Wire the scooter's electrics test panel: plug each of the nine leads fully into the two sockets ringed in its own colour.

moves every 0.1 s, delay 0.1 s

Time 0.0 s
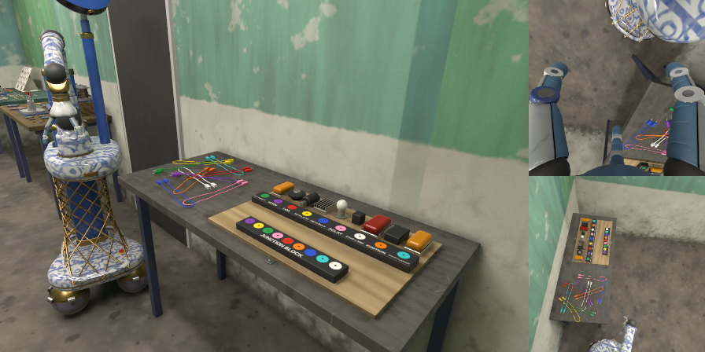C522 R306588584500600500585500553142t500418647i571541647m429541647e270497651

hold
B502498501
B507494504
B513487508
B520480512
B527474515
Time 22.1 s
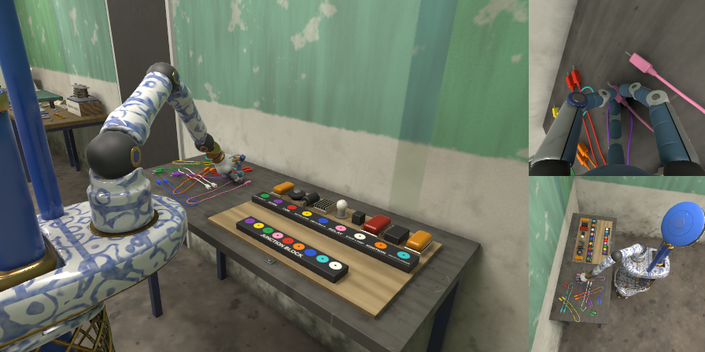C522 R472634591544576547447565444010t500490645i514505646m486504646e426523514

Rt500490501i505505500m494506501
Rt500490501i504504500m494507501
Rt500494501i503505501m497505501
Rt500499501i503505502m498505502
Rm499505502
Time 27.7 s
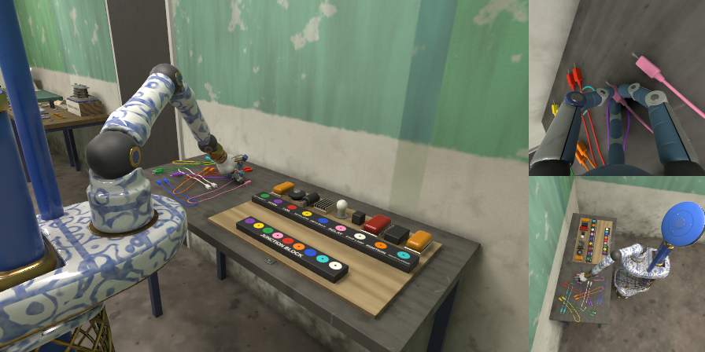C522 R473634593541576550451565442009t500487646i512503646m489504646e428524514

R501503500
R500494498
R498482496500501501500
R496469494502503505500t500509496i487495493m513495493
R495462491503505510500e502467481
R494458488504507514500t500508495i486494492m514494492e522461470
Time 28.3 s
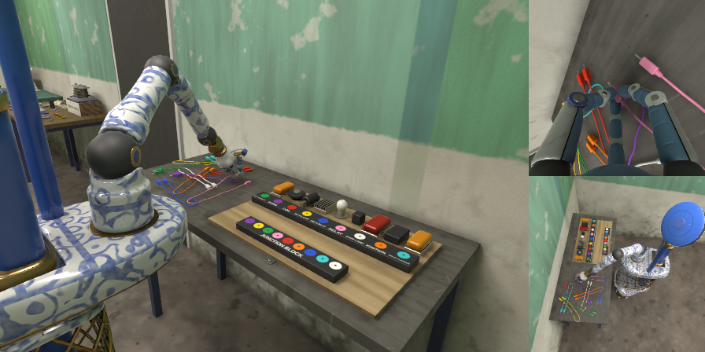C522 R472625591539577550446563444007t500490646i512504646m488504646e426518511

R492455485505509517500t500509494i485494491m515493491
R490452482505509518500
R489452481505509518500t500509495
R488453480504509518500m516493491
R487454480504509518500
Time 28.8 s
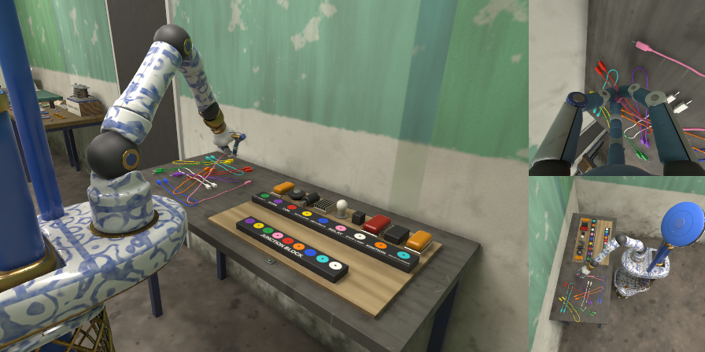C522 R466598582522582553420546462007t500491645i512504646m488504646e444496487

R487454479503509518500
R486455479503509518500
R486455479502509518500
R486455478502509519500
R486455478502509519500
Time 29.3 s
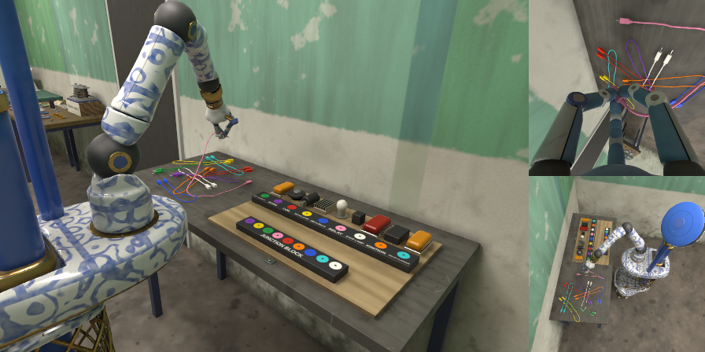C522 R458575571506583555404520480007t500491645i512504646m488504646e450486464

R486455477501508518500
R485455478501508518500
R486455478501509519500
R487454479500509519500
R487453479499508519500e493494473
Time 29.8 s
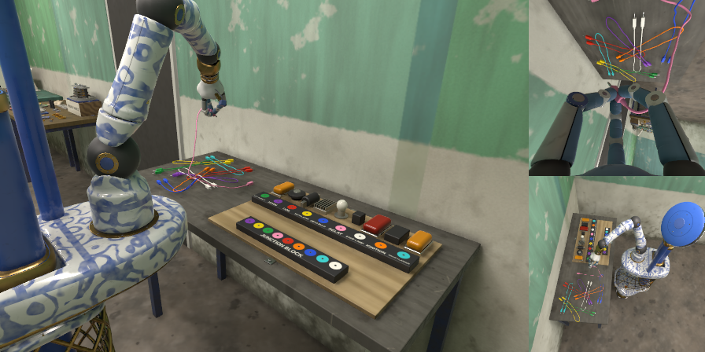C522 R451551560489582557401488497007t500491645i512504646m488504646e445480446

R488453481499508519500t500508497e493495476
R490452482499508519500
R490451484498508519500
R491450485497508519500
R493450486497508519500
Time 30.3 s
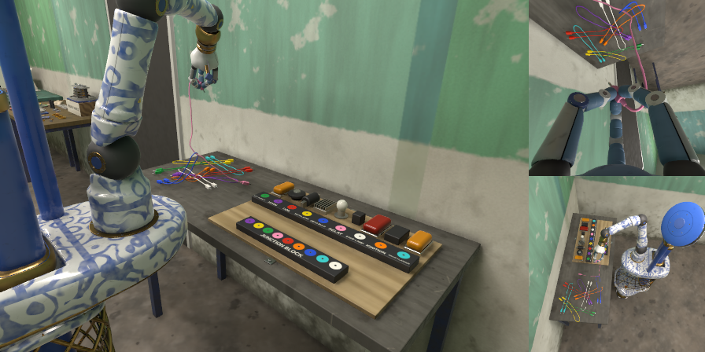C522 R445529552474577557409460512007t500491646i512504646m488504646e441477438

R494450488497507518500
R495450490496507518500
R496449492496507519500
R498449494496507519500
R499449496495507519500t500509495i484493492
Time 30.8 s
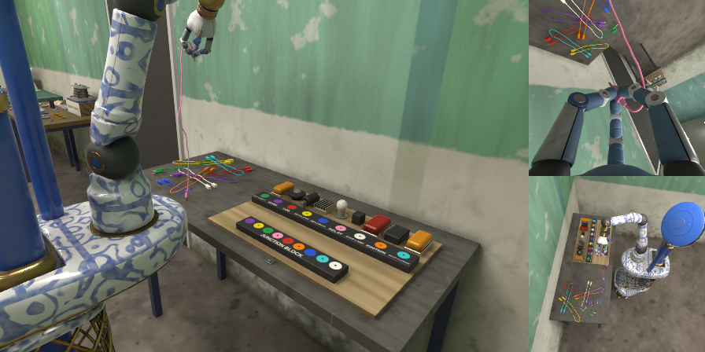C522 R442502547458570558429435527007t500491646i512504646m488504646e441477436

R500451498494507518500
R500454499495506517500
R501461500495505515500
R502469500496504512500
R501482501498502507500
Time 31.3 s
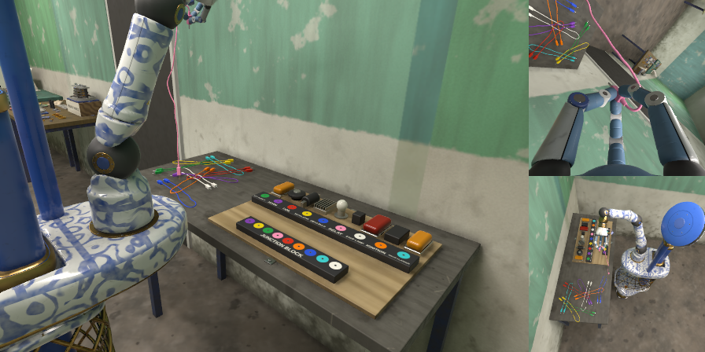C522 R442476546445561557456421542007t500491645i512504646m488505646e449481447

hold
R500499500500500501500
hold
hold
hold
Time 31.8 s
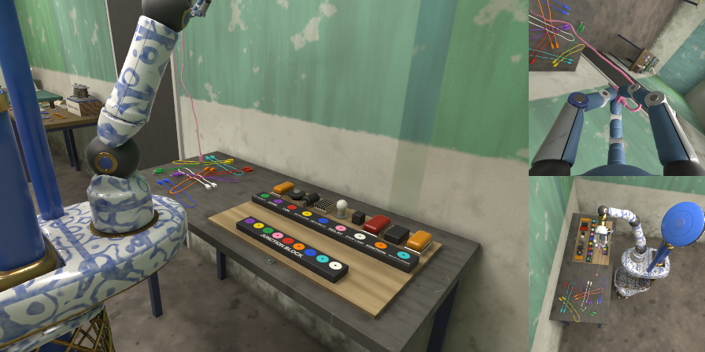C522 R442475546443560557458420542007t500491645i512504646m488505646e450482448

hold
hold
hold
hold
hold
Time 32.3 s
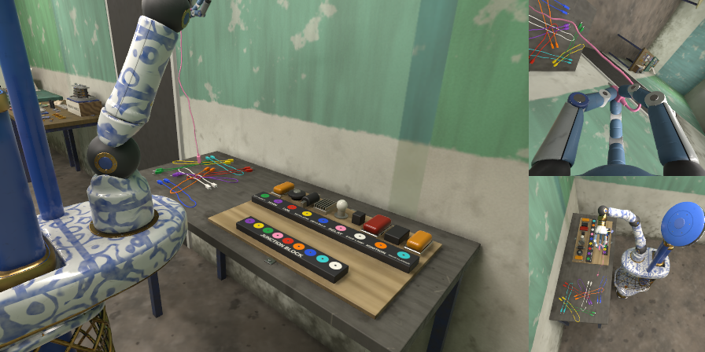C522 R442475546443560557458420542007t500491645i512504646m488505646e450482448

hold
hold
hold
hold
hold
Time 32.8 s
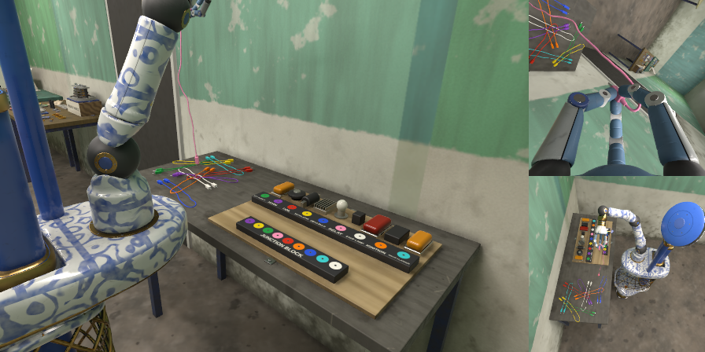C522 R442475546443560557458420542007t500491645i512504646m488505646e450482448

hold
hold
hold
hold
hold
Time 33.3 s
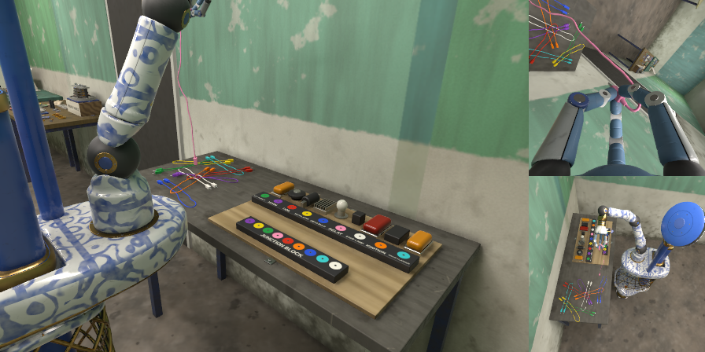C522 R442475546443560557458420542007t500491645i512504646m488505646e450482448

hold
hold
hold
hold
R500504500
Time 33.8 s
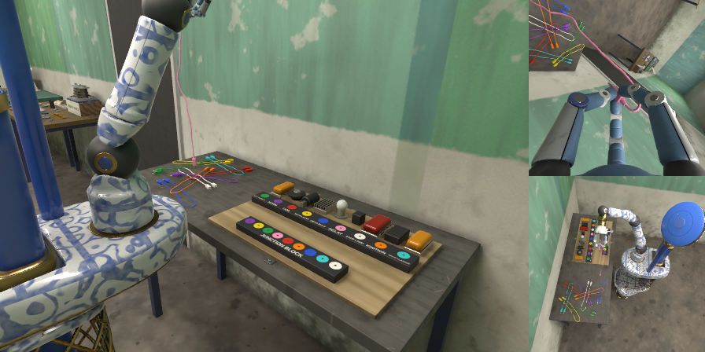C522 R442475546443560557458420542007t500491645i512504646m488505646e450482448

R501509500
R501514501
R502518501
R503523502
R503527501
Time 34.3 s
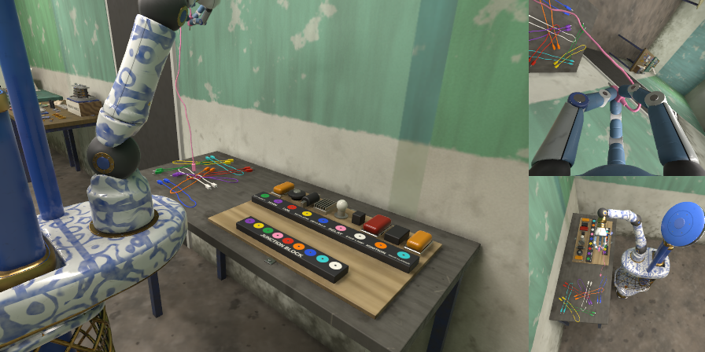C522 R443482547443560557458420542007t500491645i512504646m488505646e449481445

R504532501
R505536500
R507540498
R509544495
R512547492
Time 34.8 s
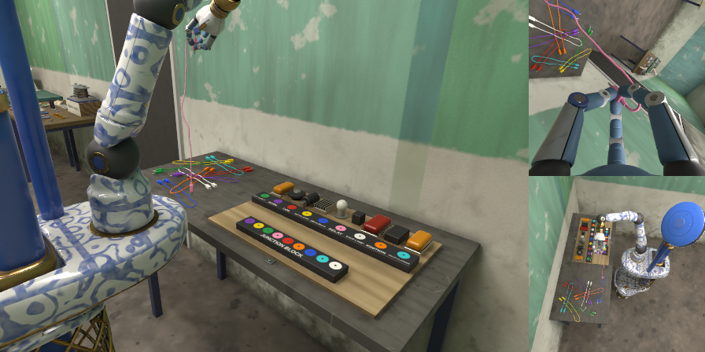C522 R445501547443559557458420542007t500491645i512504646m488505646e449481439

R515550489
R518550486
R520549483
R520548480497504499500
R521547479495509498500
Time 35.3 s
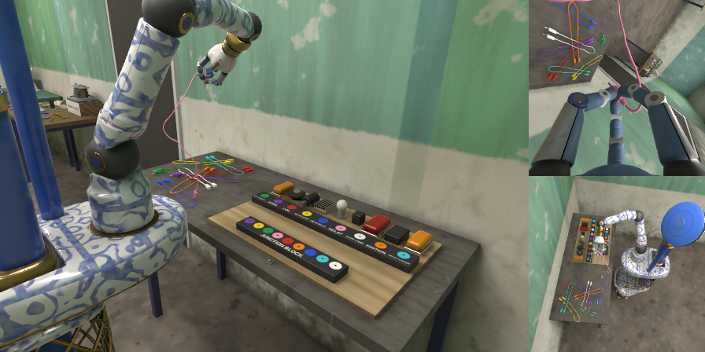C522 R454528540443559557459419543007t500491645i512504646m488505646e456484431

R522545477494511497500
R524544475493511497500
R527541473494511498500
R529538472494512498500
R531535469495512497500
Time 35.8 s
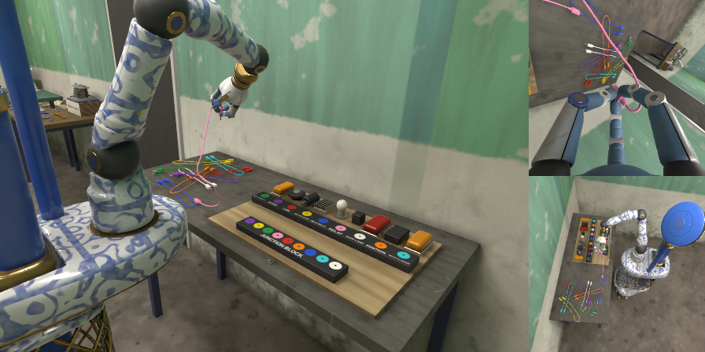C522 R468551527457567561466426558007t500491645i512504646m488505646e455484423

R532532468495512497500
R534528466496512498500
R536525465496512498500e497501491
R536524464496512498500
R536524464497512498500
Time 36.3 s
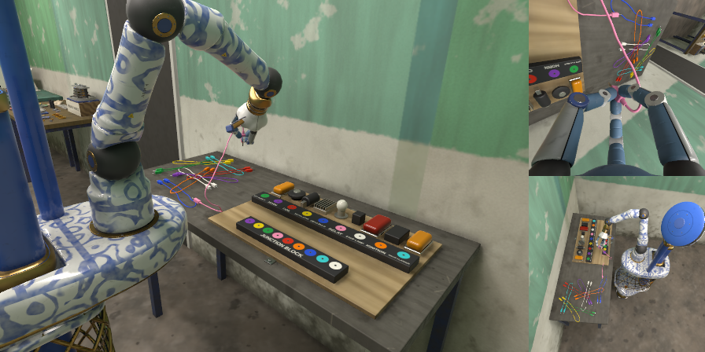C522 R488569507475573564479432570007t500491645i512504646m488505646e454486415

R536523464497512498500
R536523464498513498500
R536523464498513499500
R536524464499513499500
R536524464499512498500
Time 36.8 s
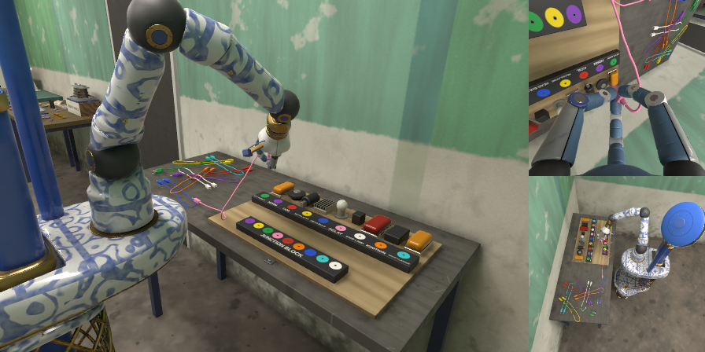C522 R508581488491575566494433574007t500491645i512504646m488505646e458491406

R535523464499512498500
R534522466500512498500
R531520469500511499500
R527517474500507499500
R522515478
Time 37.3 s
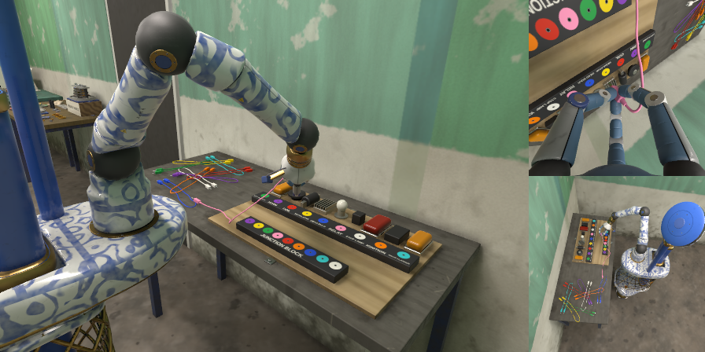C522 R524591473505574567506433574007t500491645i512504646m488505646e462498399

R517512483
R512508488
R506503494
hold
hold
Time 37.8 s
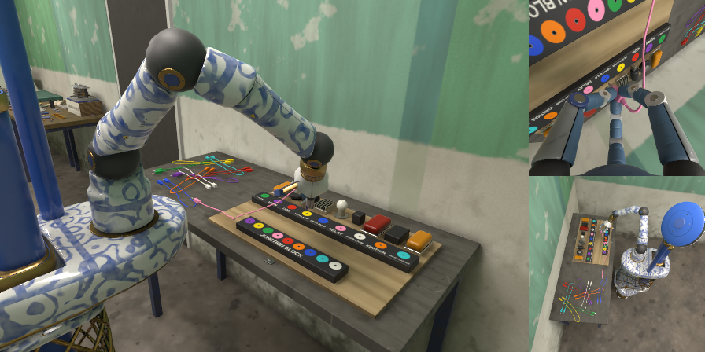C522 R531596466506574567507433574007t500491645i512504646m488505646e466504396

R500500501500501500500
hold
R500500500
hold
R500499500
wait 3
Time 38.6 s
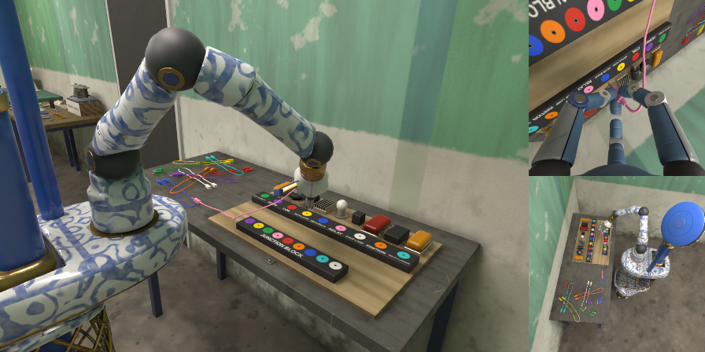C522 R531596466506574567507433574007t500491645i512504646m488505646e466504396

B497502500
B490508500
R500499500 B481516500
B473522500
B470524500
B472522500
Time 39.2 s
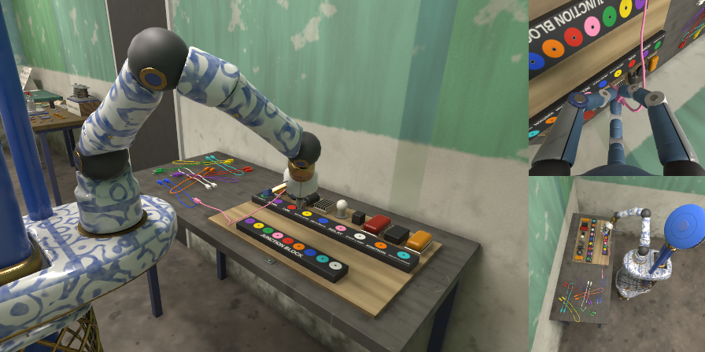C522 R523596466506574567507433574007t500491645i512504646m488505646e457504395

B478517500
B488509500
hold
hold
hold
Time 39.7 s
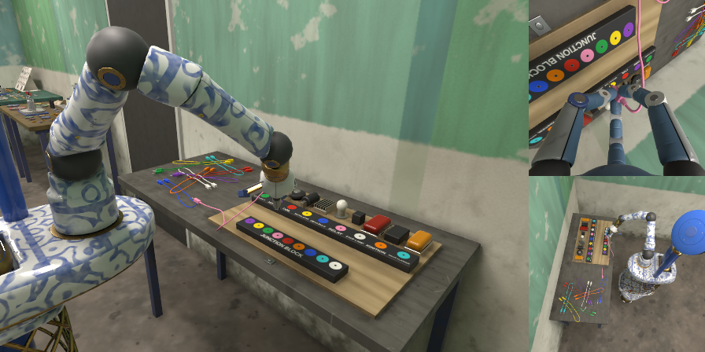C522 R511596464506574567507433574007t500491645i512504646m488505646e445504394

hold
hold
R500500500
hold
hold
R500501500
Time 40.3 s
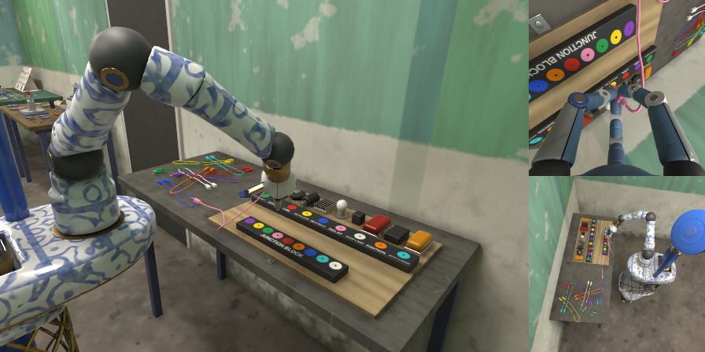C522 R511596464506574567507433574007t500491645i512504646m488505646e445504394

R500509501
R500517501
R500525500
R500530500
R499530500
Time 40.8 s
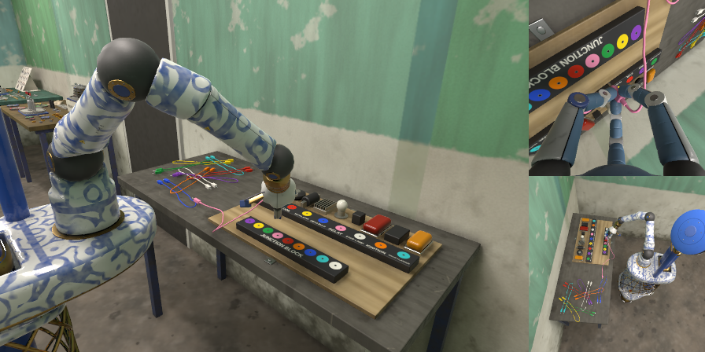C522 R511604464506574567507433574007t500491645i512504646m488505646e448508393

R500528500
R500522500
R500516500
R499508500
hold
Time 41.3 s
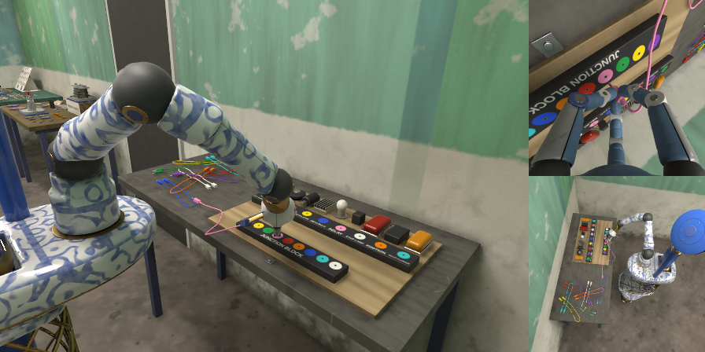C522 R511616464506574567507433574007t500491645i512504646m488505646e454517390

hold
hold
R500499501497500501500
R499499503494500502500
R499499504493500503500
R499499503493500503500
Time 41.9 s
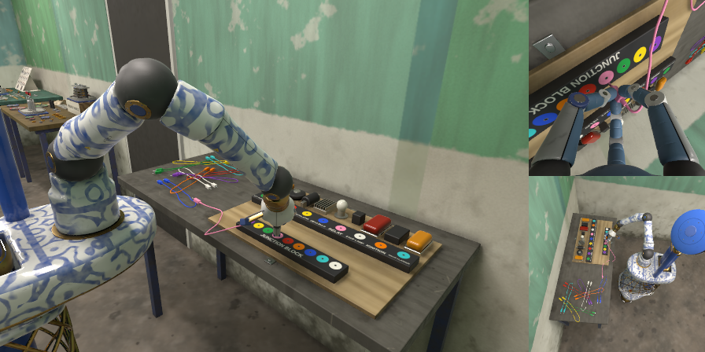C522 R511616465505577564508436577007t500491645i512504646m488505646e454514394

R500502501
R500505501
R500506500
R500505500
R500506500
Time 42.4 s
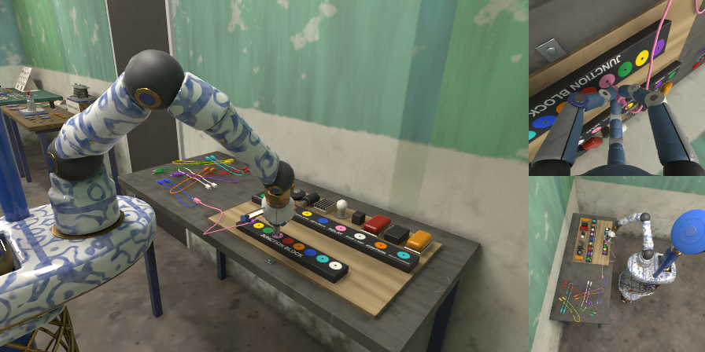C522 R510618466503581559510441580007t500491645i512504646m488505646e456512398

R500507500
hold
hold
hold
R500504500t500513493i479490487m521490487
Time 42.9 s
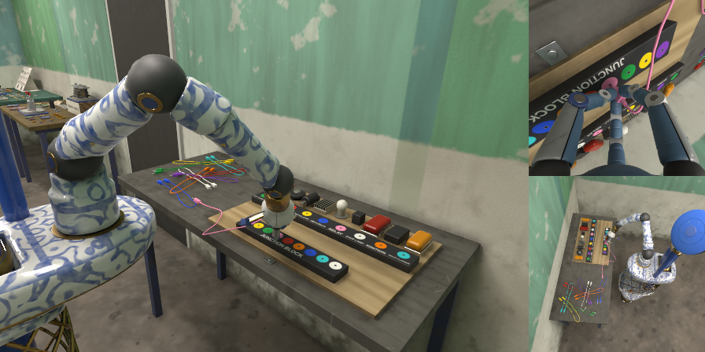C522 R510620466503581559510441580007t500491645i512505646m488505646e457514398

R500507500t500514492i478489485m522489486
R500509501m522489485
R499509501
R499510502t500511493i479489486m521488486
R499511502i477488485m522487486
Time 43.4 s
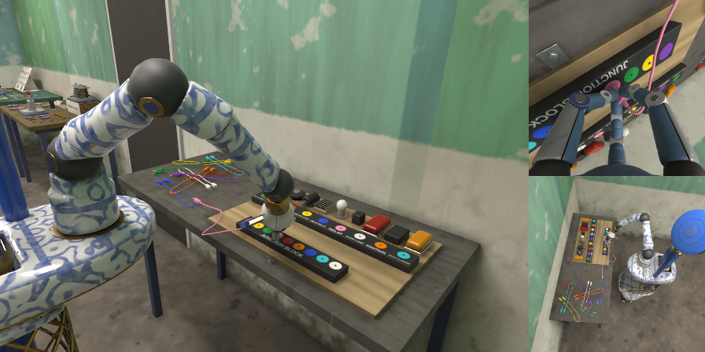C522 R510622465504581559509441580005t500494644i511505646m489506646e458516398

R500509502t500511493i477487484m523486484
R500507501t500513492i476487483m524486483
R500503501t500514492i475486482m525485482
R499499501t500514491i474485481m526485481
R499499501
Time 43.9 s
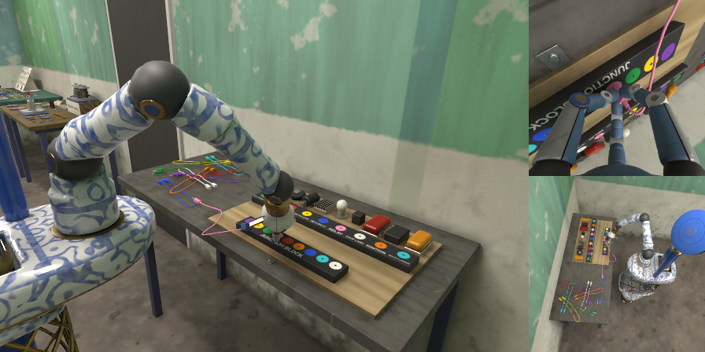C522 R510623465504581559510441580005t500495644i511506646m489506646e458516397

Ri475487482m526486482
R499500500
Rt500514491i476488483m525487483
Rt500511493i481491488m519490488
Rt500504498i493497497m507496497
Rt500499500i501500500m499500500
Rt500499500i501500500m499500500
Rt500498499i501500499m499500499
R500501501t500498499i502501499m499501499
Rt500492501i505503500m496503500
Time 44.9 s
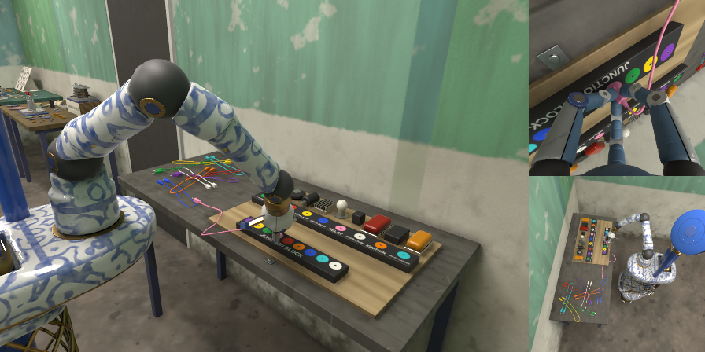C522 R510623466503581559510441580010t500491644i513506646m486507646e458516398

Rt500491502i505504501m495504500
Rt500492502i503503501m496503500
Rt500495501m499501500
Rt500496501m501500500
hold
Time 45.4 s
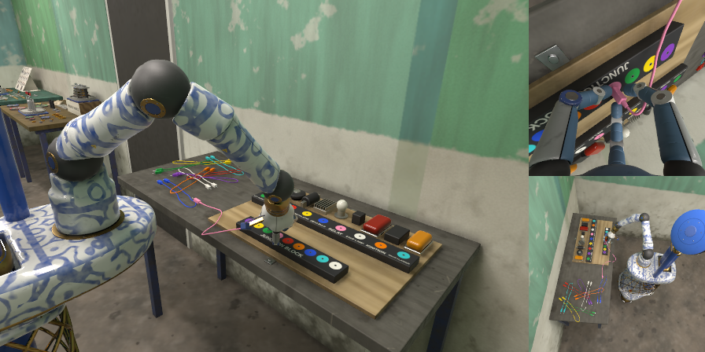C522 R510623466503581559510441580022t500483645i517510647m482510646e458516398

Rt500496502
R500499500t500495502
hold
R500498500t500495502
R500496499t500495502
R500491498
R500485496t500498501
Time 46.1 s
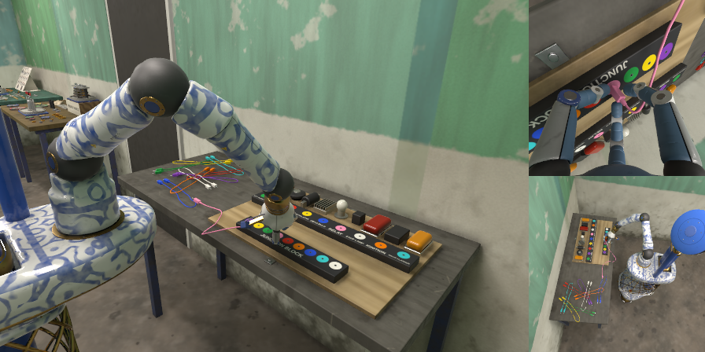C522 R510621465503581559510441580025t500478647i517510647m483510646e457514398

R499478494t500502499
R499473492t500503499
R497469494500503504500
R495468497499507509500
R491471503499510512500
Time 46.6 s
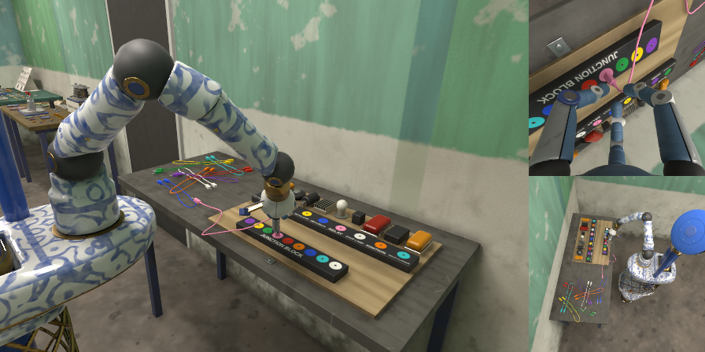C522 R510610462503581559512442580024t500479647i517510647m483510646e451507398

R487475509499512513500
R483480514499512514500
R481485518499512514500
R481489521498512514500
R481492522498512514500
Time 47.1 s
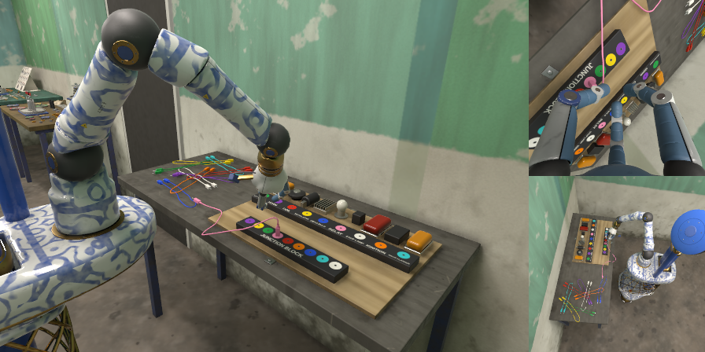C522 R502598467496582556542450576024t500480647i517510647m483510646e445496407

R481495523498512514500
R480497523497513514500
R481498523497513514500
R481499524497512514500
R482500523497512513500
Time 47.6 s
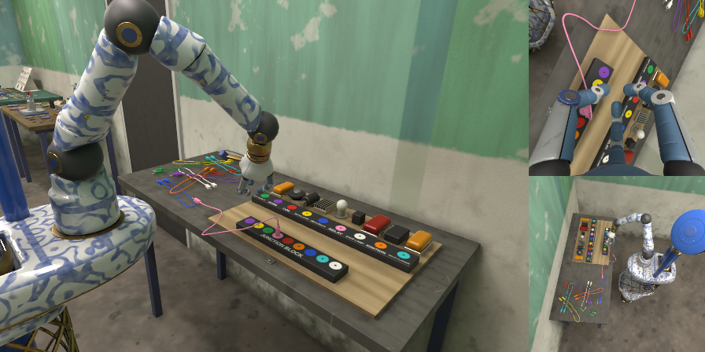C522 R490595480487583554572471563024t500480647i517510647m483510646e443490420

R481501524496512513500
R480501524496513513500
R481501524496513513500
R481502524495512513500
R481502523495512513500
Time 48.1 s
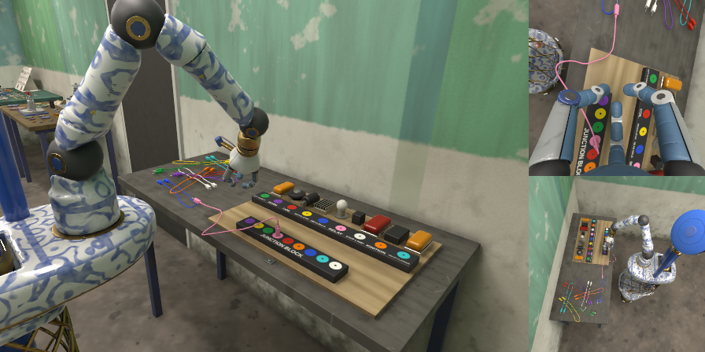C522 R481595492480583552588492547024t500480647i517510647m483510646e443489427

R481502524495513513500
R481502524495513513500
R482503524495512513500
R482503523494512513500
R481504523494513512500
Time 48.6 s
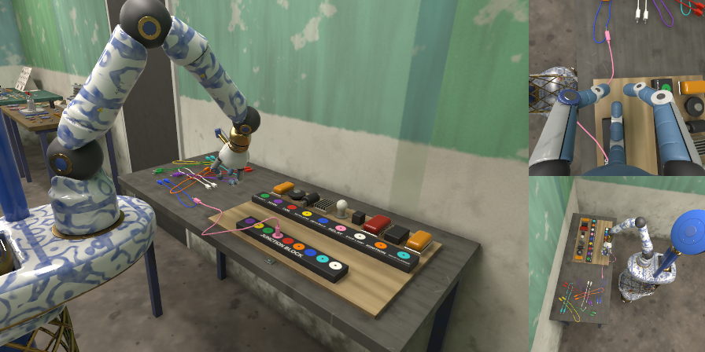C522 R469597505471582548595520523024t500480647i517510647m483510646e444489438

R481506523494513512500
R481507523494512512500
R482508523493512512500
R482510522493512512500
R482512521493512512500
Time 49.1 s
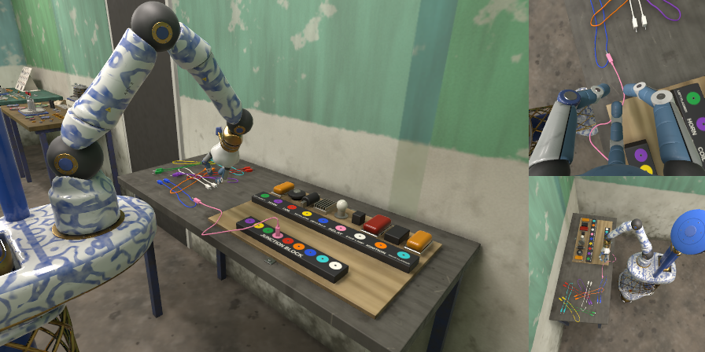C522 R459601517463581545590543497024t500480647i517510647m483510646e446492448

R483514520492512512500
R484517519492512512500
R486520517492512511500
R487523514492512511500
R489525511491512511500
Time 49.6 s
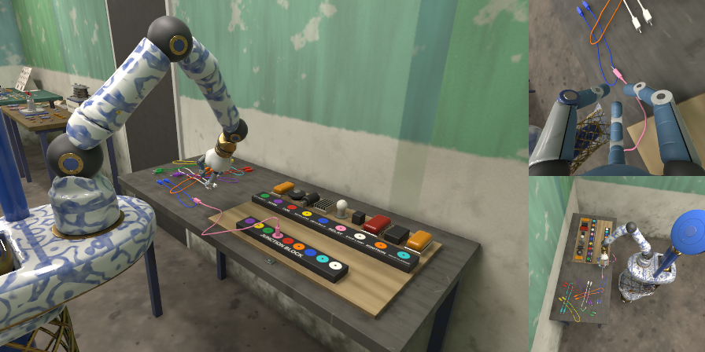C522 R450610527455579542575559471024t500480647i517510647m483510646e451499458

R491527508491512511500
R493526506493510508500
R495522505496506505500
R497513502
R499505501500501501500
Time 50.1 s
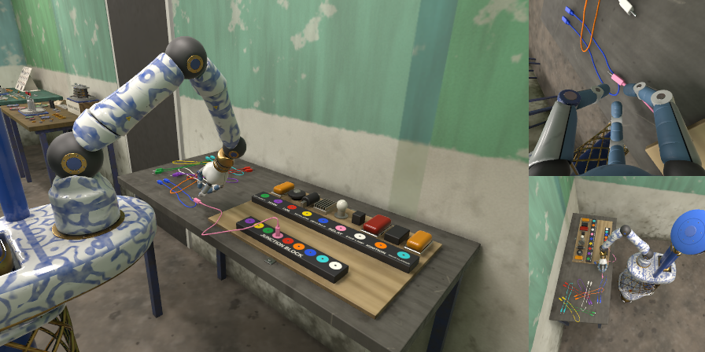C522 R446623531450577540560564452024t500480647i517510647m483510646e456508465

R500500500
hold
hold
hold
R499497498500498500500
R499495496500495500500
